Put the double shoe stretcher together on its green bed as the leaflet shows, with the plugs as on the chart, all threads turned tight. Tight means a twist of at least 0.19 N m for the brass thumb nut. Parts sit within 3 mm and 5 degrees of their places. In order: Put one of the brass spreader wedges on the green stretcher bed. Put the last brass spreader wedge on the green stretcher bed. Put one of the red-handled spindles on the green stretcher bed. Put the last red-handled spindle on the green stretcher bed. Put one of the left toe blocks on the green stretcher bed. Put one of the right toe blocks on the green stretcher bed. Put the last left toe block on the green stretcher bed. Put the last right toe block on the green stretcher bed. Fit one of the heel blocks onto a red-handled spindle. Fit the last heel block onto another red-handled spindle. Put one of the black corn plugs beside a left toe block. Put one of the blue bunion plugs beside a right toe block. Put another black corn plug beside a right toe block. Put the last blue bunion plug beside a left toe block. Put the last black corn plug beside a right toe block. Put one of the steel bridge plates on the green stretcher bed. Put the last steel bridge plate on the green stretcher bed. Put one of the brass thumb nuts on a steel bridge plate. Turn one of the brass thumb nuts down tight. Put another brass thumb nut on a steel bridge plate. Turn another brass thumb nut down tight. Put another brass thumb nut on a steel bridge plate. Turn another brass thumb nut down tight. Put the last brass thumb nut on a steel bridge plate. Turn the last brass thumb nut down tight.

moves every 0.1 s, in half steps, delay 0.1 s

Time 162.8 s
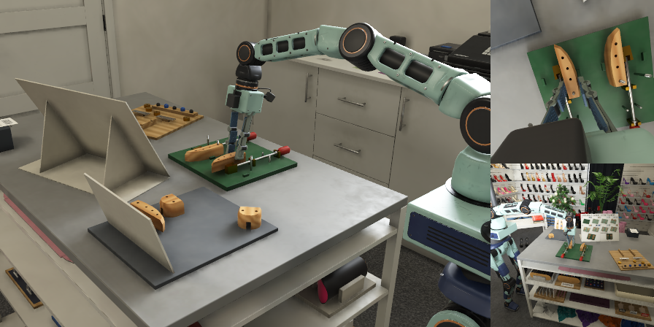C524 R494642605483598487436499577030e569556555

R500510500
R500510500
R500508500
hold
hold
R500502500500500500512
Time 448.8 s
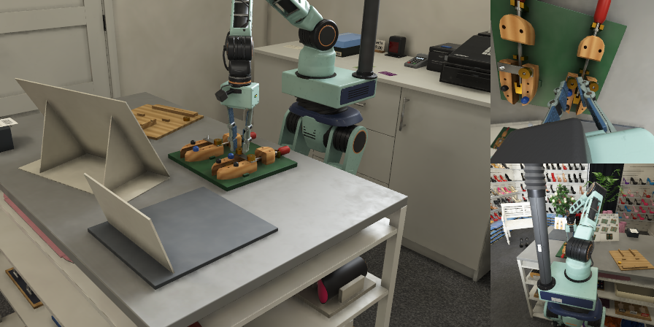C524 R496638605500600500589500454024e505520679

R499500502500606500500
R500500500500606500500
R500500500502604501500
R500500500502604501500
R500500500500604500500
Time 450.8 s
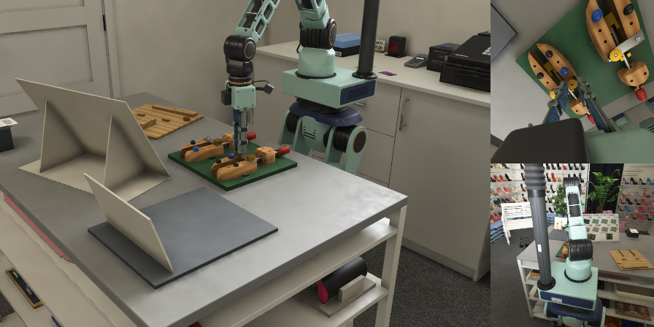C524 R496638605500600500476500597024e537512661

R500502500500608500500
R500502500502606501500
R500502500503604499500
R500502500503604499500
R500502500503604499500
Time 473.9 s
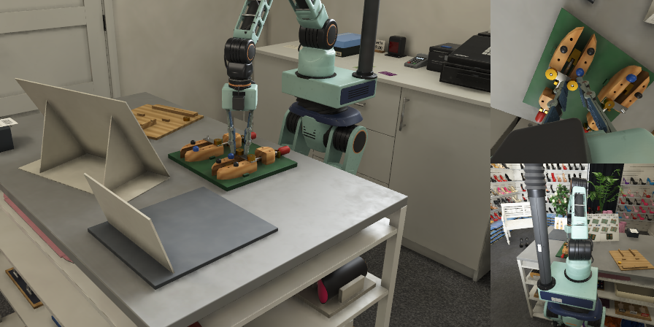C524 R496639605499600500400499509025e528513665

hold
R500500500500520500500
R502500501500562500500
R502500501500592500500
R502500501501602498500
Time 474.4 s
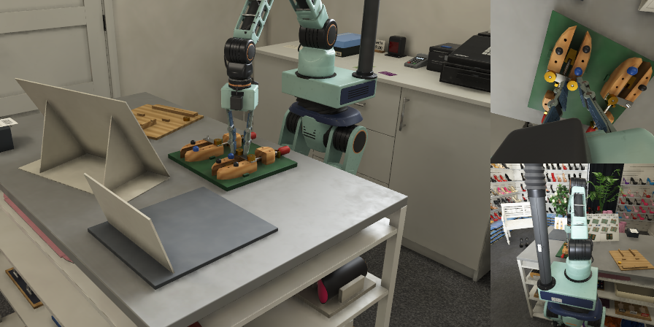C524 R496639605499600500405500530024e530512664

R502500501501604498500
R502500501500604500500
R503500499500604500500
R503500499501604498500
R503500499501584498500
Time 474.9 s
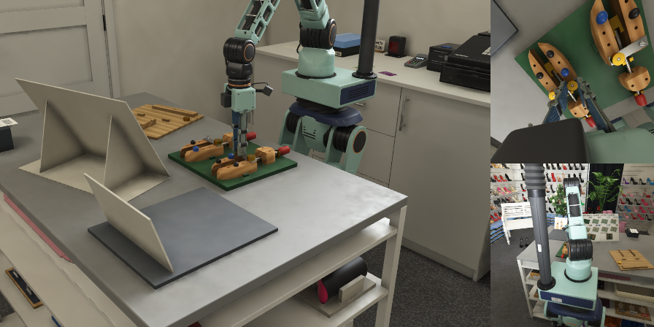C524 R496639605500600499471501596024e537513660

R503500499502542501500
R504500498502512501510
R504500498500500500508
hold
hold
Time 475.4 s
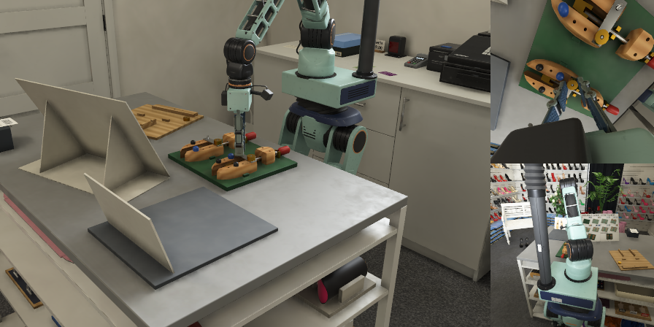C524 R496639605500600499510501599027e540513658

R497500501500480500500
R499500502500440500500
R499500502500408500500
R500500500500396500500
R498500499500396500500
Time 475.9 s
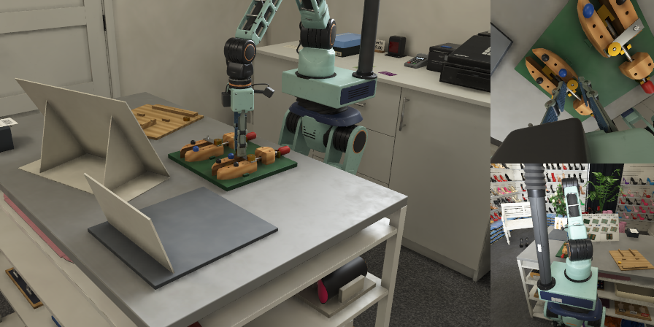C524 R496639605500600500470500595032e537513660

R500498500500398500500
R500498500500396500500
R500500500498398499500
R500500500498418499500
R499500502500458500500
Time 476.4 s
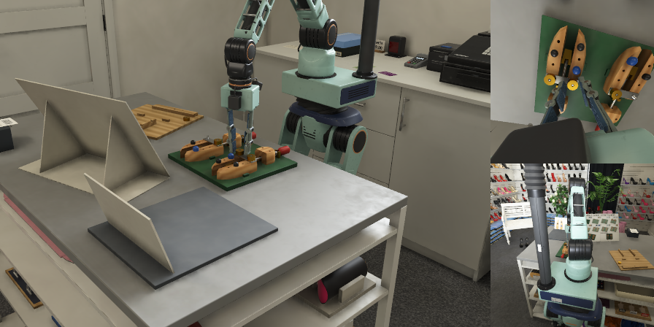C524 R496639605500600499404500527032e529512665

hold
hold
R500500500500502500481
hold
hold
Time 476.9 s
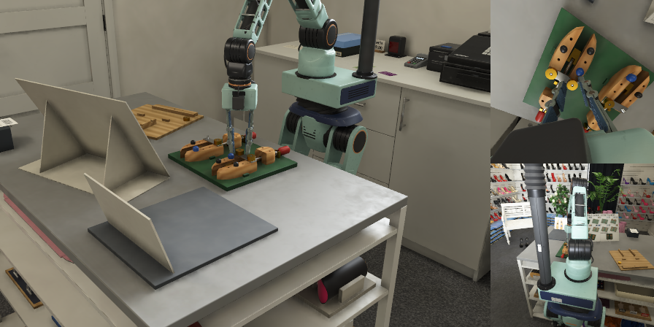C524 R496639605500600500400500509032e528512665

hold
hold
hold
R500500500500520500500
R500500500500560500500
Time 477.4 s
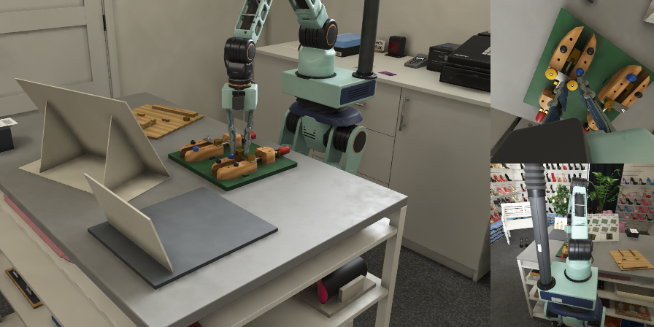C524 R496639605500600499400500510024e528512665

R500500500501592498500
R500502500501602498500
R503502499500602500500
R503502499502604501500
R503502499502604501500
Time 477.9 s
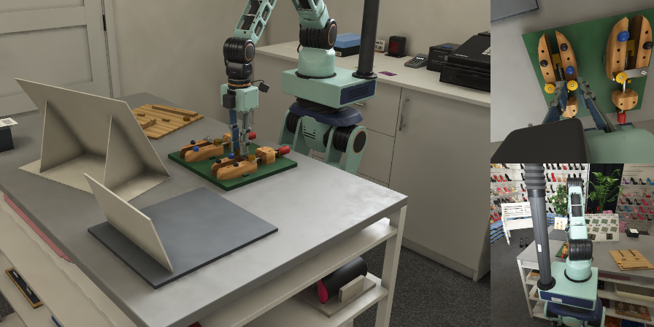C524 R496639605500600500429500571024e533512662

R503502499500604500500
R503502499500584500500
R503502499501540498500
R503502499501510498510
R503502499500500500508
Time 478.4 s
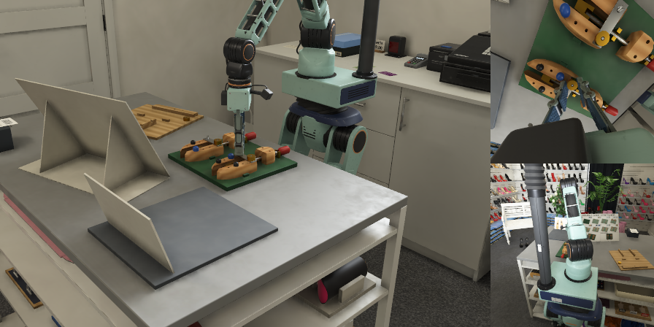C524 R496639605500600499509501600024e540513658

hold
hold
R498498499500480500500
R498500499500440500500
R500500500500408500500
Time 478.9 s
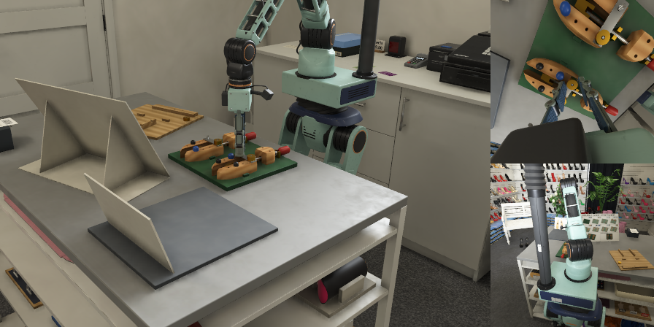C524 R496639605500600499504501600032e539513658

R499500502500398500500
R499498502500396500500
R500498500500396500500
R500500500498396499500
R498500499498396499500
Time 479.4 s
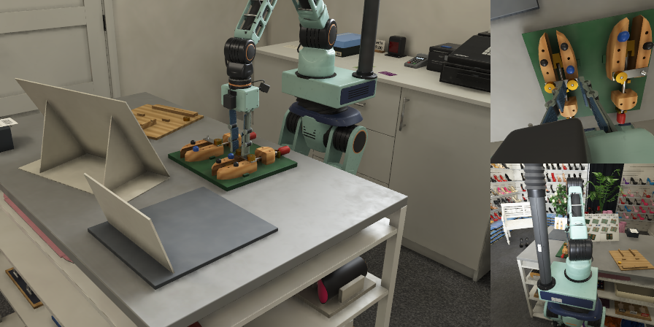C524 R496639605500600500429500570032e532512663

R498500499500418500500
R500500500500460500500
R502500501500490500500
hold
R500500500500500500481
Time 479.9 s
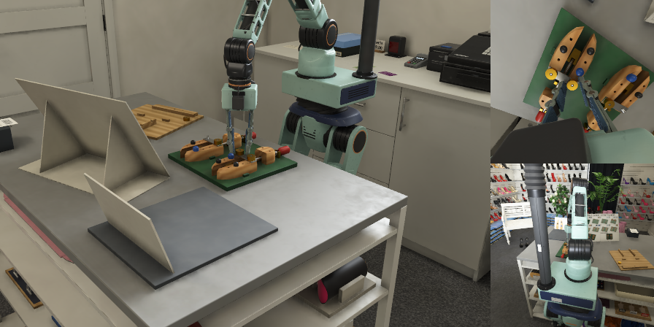C524 R496639605500600500400500509032e527513666

hold
hold
hold
hold
hold
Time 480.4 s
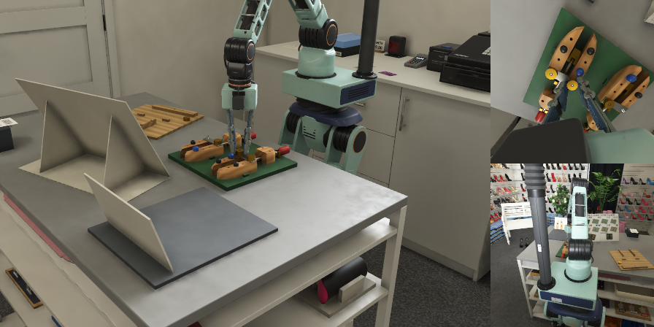C524 R496639605500600500400500509024e527513666

R500500500500520500500
R500500500500562500500
R500500500500592500500
R500500500500602500500
R501500498501602498500
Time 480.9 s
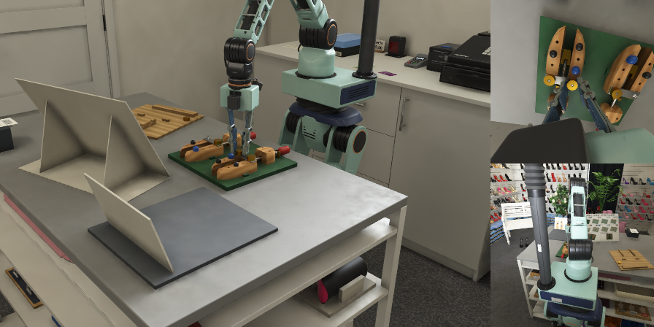C524 R496639605500600499412500548024e530512664

R503502499501604498500
R503502499502606501500
R503502499502602501500
R503502499500582500500e531506482
R503500499500544500500
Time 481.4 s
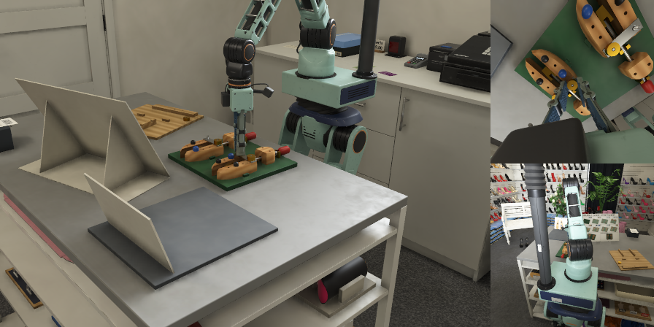C524 R496639605500600499490501600024e538513659

hold
hold
R503500499501498498510
R503500499501498498508
hold
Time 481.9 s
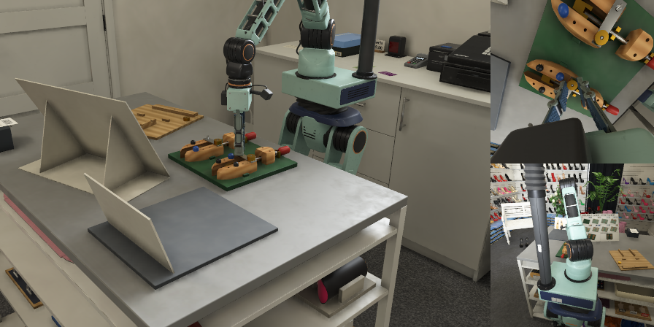C524 R496639605500600500510500599027e541513658

hold
R498502499500494500500
R498502499499460502500
R500500500499420502500
R499498502500400500500
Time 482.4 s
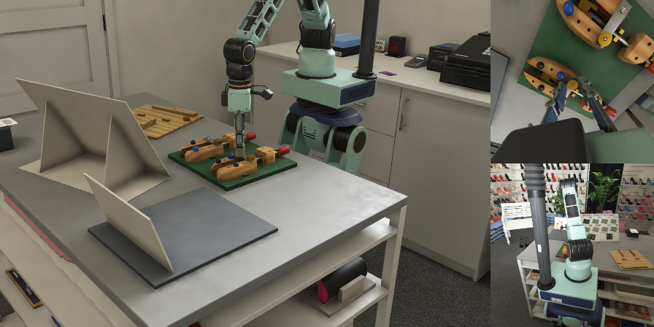C524 R496640605500600500498500600032e540513658

R499498502500398500500
R500500500498398499500
R500500500498396499500
R498500499500396500500
R498498499500402500500
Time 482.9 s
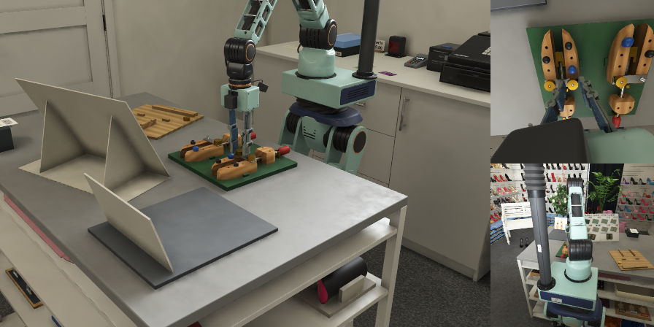C524 R496639605500600499416500554032e532513663

R500500500500436500500
hold
hold
R502500501500500500481
hold
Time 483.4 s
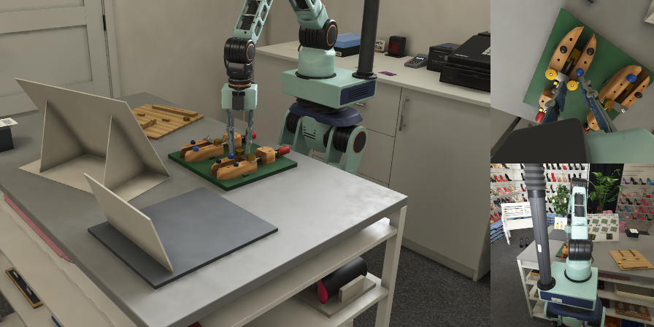C524 R496639605500600500400500510032e528513665

hold
hold
hold
hold
R501500498500506500500
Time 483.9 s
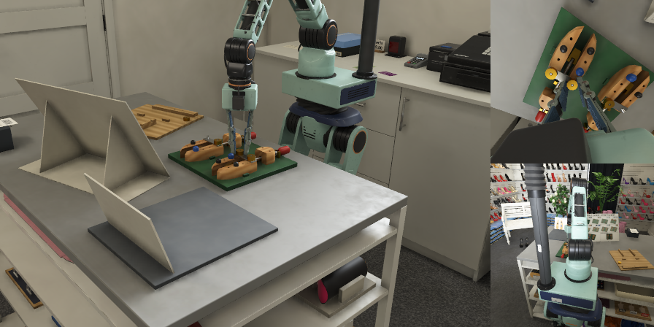C524 R496639605500600500400500509024e528513665

R501500498500540500500
R501500498500580500500
R501500498500598500500
R501500498500602500500
R501500498500602500500
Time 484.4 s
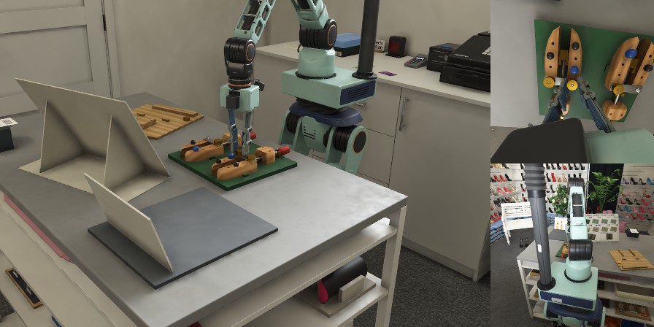C524 R496639605500600500417500556024e532512663

R501500498501604498500
R501500498501604498500
R501500498502598501500
R501500498502566501500
R501500498500524500510
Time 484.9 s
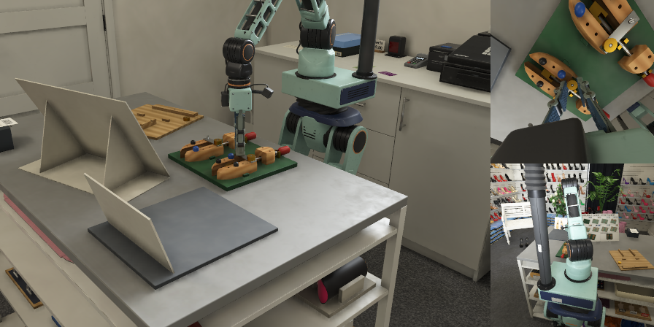C524 R496639605500600499499501600024e539513658

R501500498500504500508
hold
hold
R499502502500494500500
R499500502500460500500
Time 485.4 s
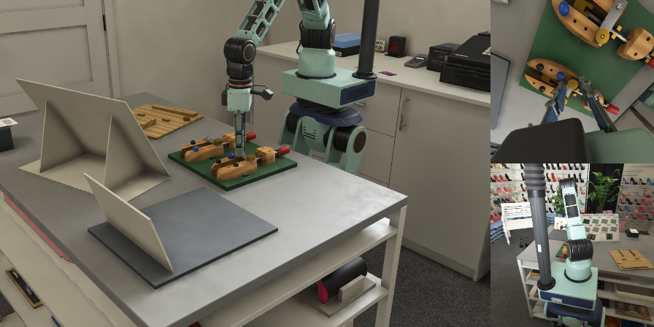C524 R496639605500600499510501599032e540513658

R499500502500420500500
R500500500500400500500
R500500500500396500500
R500498500498398499500
R500498500498396499500
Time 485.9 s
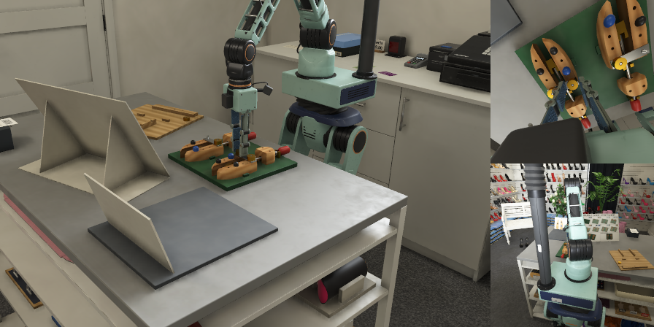C524 R496639605500600500452500588032e535513661

R500500500500396500500
R500500500500402500500
R500500500500436500500
hold
hold
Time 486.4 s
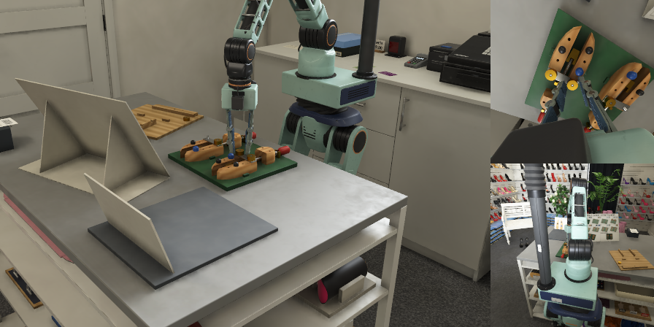C524 R496639605500600500401500511032e528513665

R500500500500500500500
hold
R500500500500500500481
hold
hold
hold
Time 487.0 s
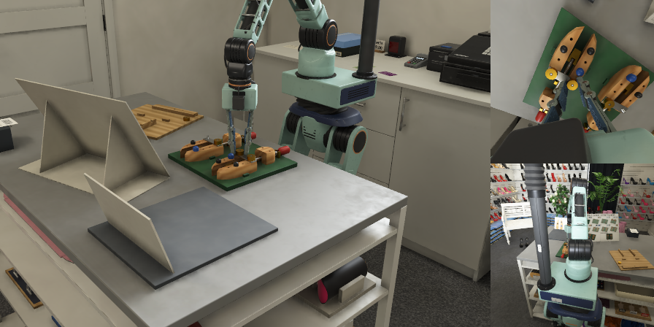C524 R496639605500600500400500509025e528513665

R500500500500506500500
R500500500500542500500
R500500500500582500500
R500500500500602500500
R502500501500606500500
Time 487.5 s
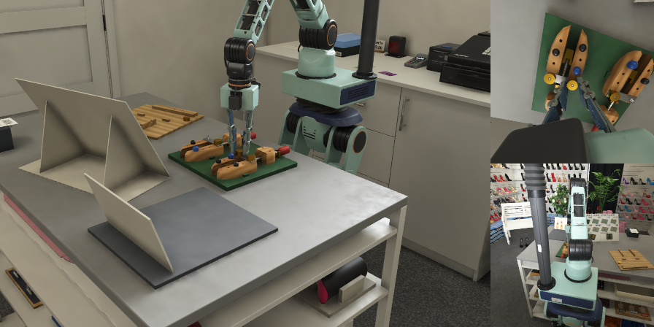C524 R496639605500600500408500540024e530513664

R503500499500608500500
R503500499501602498500
R503500499501580498500
R503500499500548500500
R503500499502534501500
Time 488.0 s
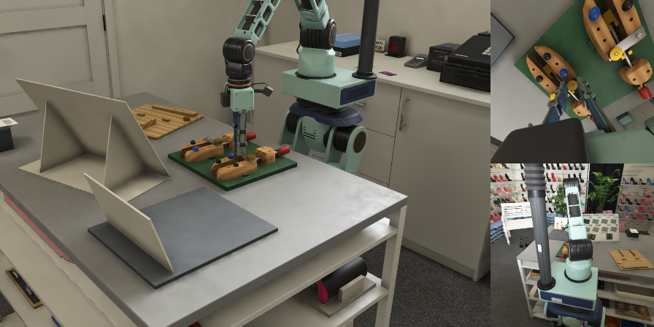C524 R496639605500600499477501597024e537513660

R503500499500530500500
R503500499500528500500
R503500499500528500500
R503500499500518500500
hold
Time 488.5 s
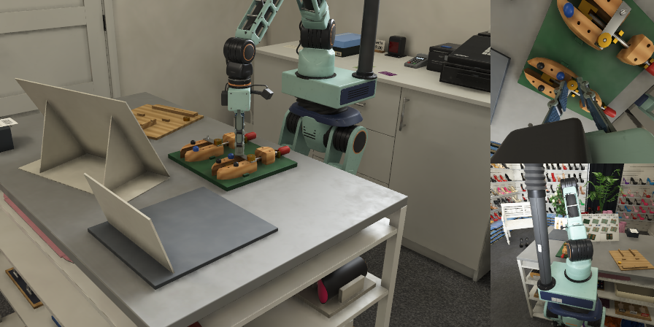C524 R496639605499600499507501600024e540513658

R503500499501502498500
hold
hold
R503500499500498500510
R503500499500498500508
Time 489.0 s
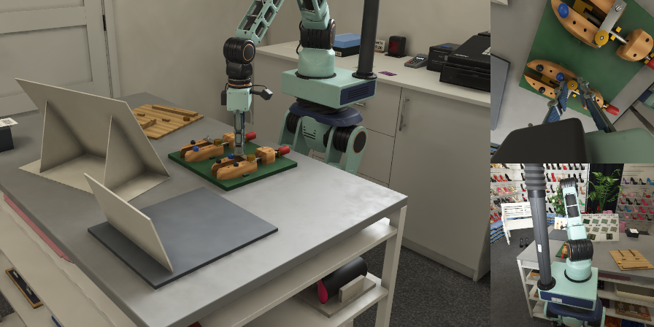C524 R496639605500600499510501599024e540513658

hold
hold
R498502499500494500500
R500502500500460500500
R500500500500420500500
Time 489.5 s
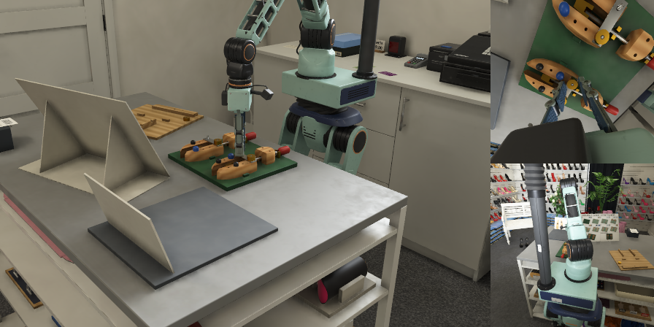C524 R496639605500600499508501600032e540513658

R499498502500400500500
R497498501500398500500
R500500500498398499500
R500500500498398499500
R500500500500398500500
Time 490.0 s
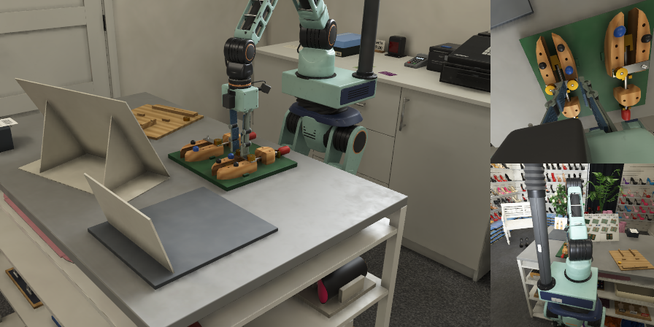C524 R496639605500600499428500570032e533513662

R500500500500400500500
R500500500500436500500
R500500500500478500500
R500500500500496500500
R500500500
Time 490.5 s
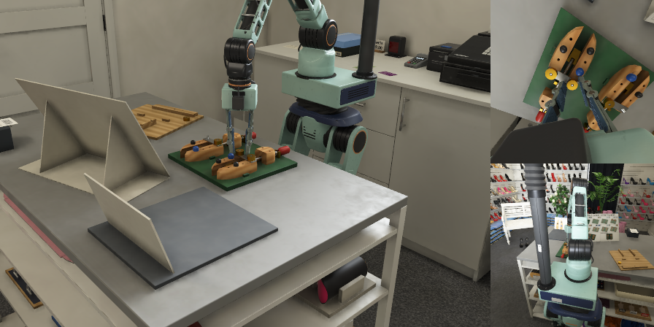C524 R496639605500600500400500510032e527513666

hold
R500500500500502500481
hold
R500500500500500500500
hold
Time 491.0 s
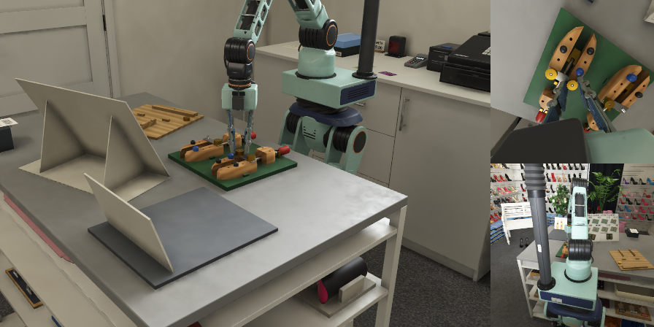C524 R496639605500600500400500510025e527513666

hold
hold
R500500500500502500500
R500500500500512500500
R500500500500526500500
R500500500500534500500
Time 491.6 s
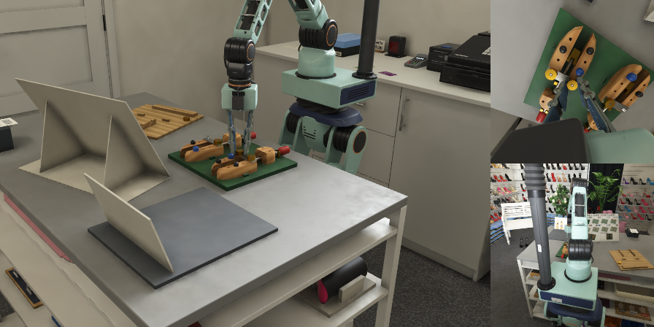C524 R496639605500600500401500513024e528513665

R500500500500534500500
R500500500500528500500
R500500500500490500500
hold
hold
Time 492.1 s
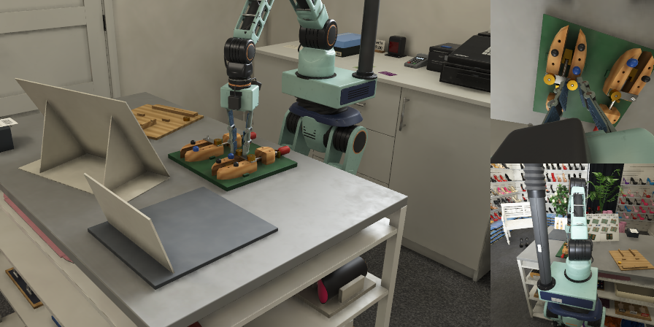C524 R496639605500600500406500534024e529513665

R500500500500498500500
hold
R500498500500504500500
R502496501500514500500
R502494501502522501500
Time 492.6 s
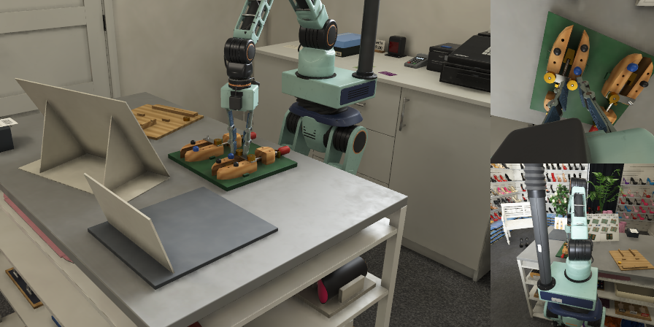C524 R496639605500600500404500528024e529513665

R502494501502526501500
R503494499500522500500
hold
hold
R500500500500500500500
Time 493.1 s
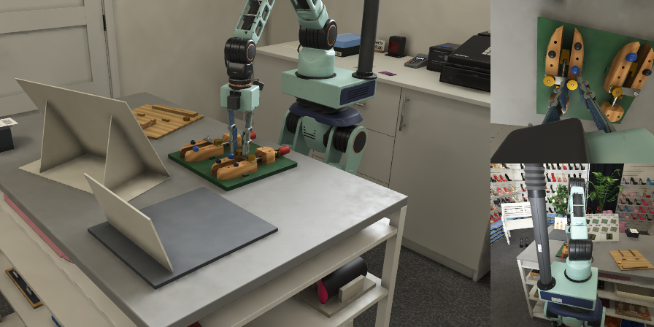C524 R496639605499600500409499542024e530512664

hold
hold
hold
R502500501500500500510
hold
hold
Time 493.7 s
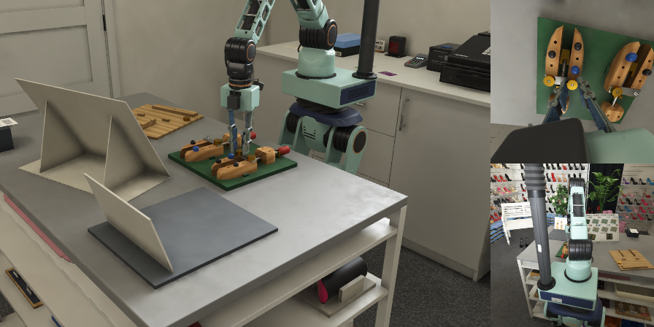C524 R496639605499600500409499542027e530513664

hold
hold
R500490500
R500476500500502500500
R497462505
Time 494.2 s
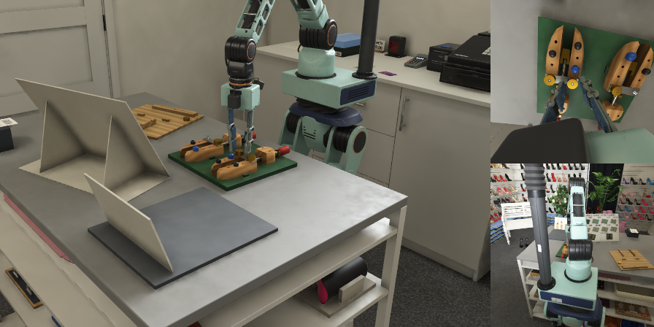C524 R496639605499600500409499542034e531512664

R492452516
R480458542501504498500
R466472566501508498504
R458488587500510500500
R453498598500510500500
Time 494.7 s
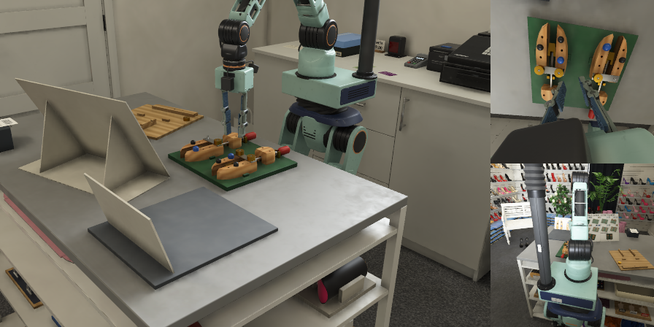C524 R491628616500600500412500547037e532506672

R450504603500510500500
R447506607500510500500
R450506603501510498500
R450506603501510498500
R450506603502510501500
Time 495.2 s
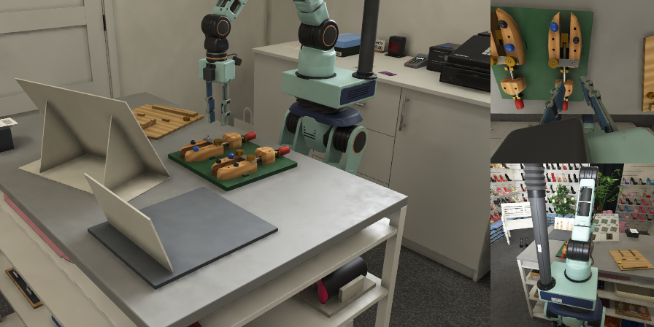C524 R478629642500600500416500554038e528500686

R449504605502510501500
R450504606500510500500
R450506603500510500500
R449506605502510501500
R450504603502510501500
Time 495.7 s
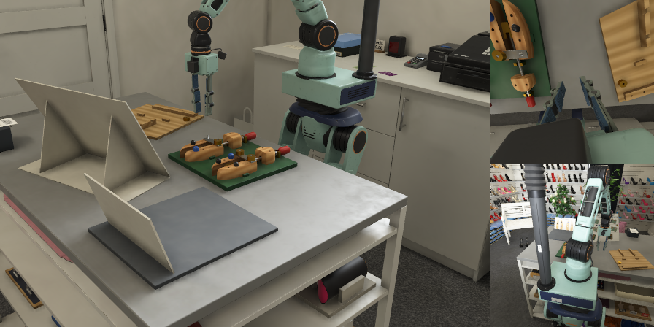C524 R463631674500600500422500563038e523499697

R451504602500510500500
R451504597500510500500
R457506589500510500500
R463510576502510501500
R472514558502506501500
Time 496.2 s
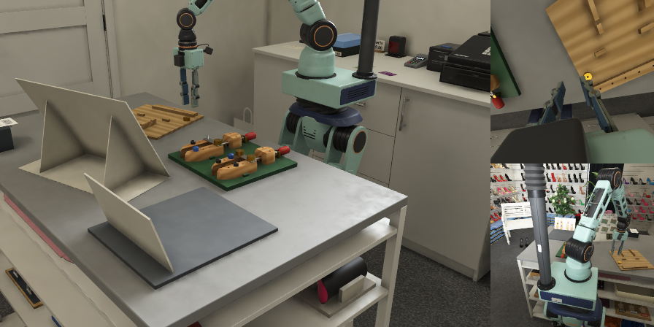C524 R450632701500600499428501570038e515502706

R477520542
R485520526
R495518511
R499510502
R501504498
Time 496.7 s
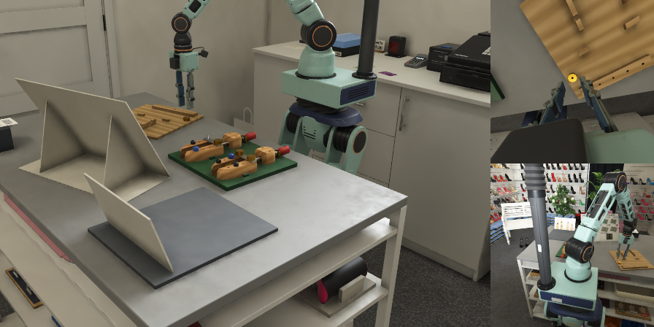C524 R446637709500600500430500571038e509505710

hold
hold
R500500500
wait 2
R499510502500502500500
R501520503
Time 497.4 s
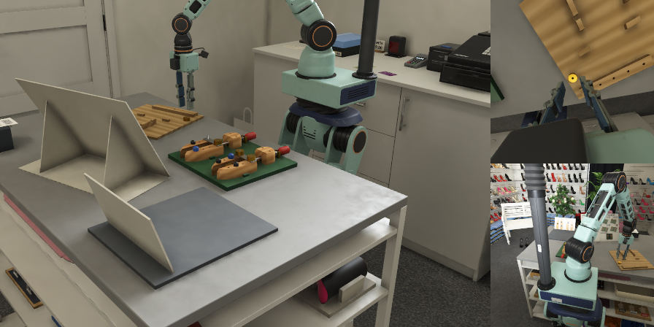C524 R446637709500600500429500571038e509505710

R501528503
R499532502
R499534502
R500532500
R500524500
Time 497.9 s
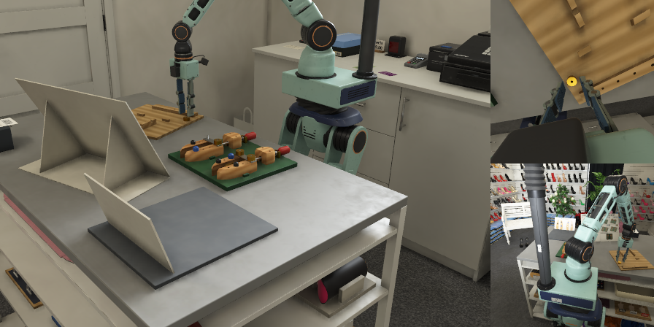C524 R446645709500600500430500572038e505509710

R500516500
hold
R500502500
R500500500500500500477
hold
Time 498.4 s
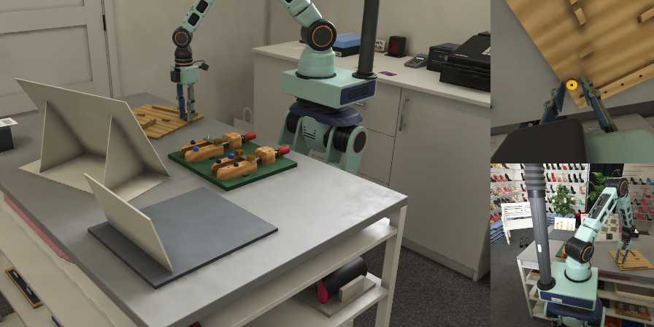C524 R446648709500600500430500571038e503511709

hold
hold
hold
hold
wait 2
R500488500
